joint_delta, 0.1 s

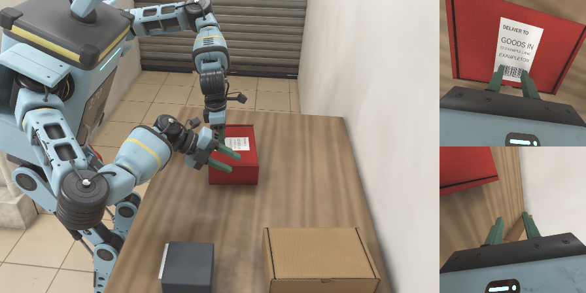R joints 88 52 -83 129 8 -73 -9, 543 -185 148, 87 9 -48, 48 5 88, 40. L joints 127 9 -116 94 93 -65 89, 494 5 94, 14 1 -99, 10 -99 1, 36. Torso joints 428. Base. Camera 605 -1030 799, -9 81 -58, 99 12 1

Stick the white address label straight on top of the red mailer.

R500499500500498498501500 L491498496500492505505500 B500500500
